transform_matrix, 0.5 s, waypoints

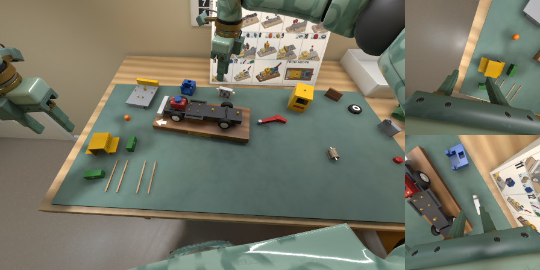R 612 -157 117, 0 1 -100, 83 -56 0, 32. L 464 297 125, 0 0 -100, -11 -99 0, 62. Base. Head -10 55. Camera 165 -13 436, 57 -10 -82, -17 -98 0
right matrix: 0.562 0.827 0.003 0.612 0.827 -0.562 0.006 -0.157 0.007 -0.001 -1.000 0.117; gripper: 0.032
left matrix: 0.994 -0.108 0.004 0.464 -0.108 -0.994 -0.004 0.297 0.004 0.004 -1.000 0.125; gripper: 0.062
base: 0.000 0.000 0.000
head: -0.174 0.958

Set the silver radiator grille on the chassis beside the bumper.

right matrix: 0.583 0.812 0.001 0.617 0.812 -0.583 -0.002 -0.177 -0.001 0.002 -1.000 0.076
left matrix: 0.994 -0.108 0.003 0.464 -0.108 -0.994 -0.004 0.297 0.004 0.004 -1.000 0.125
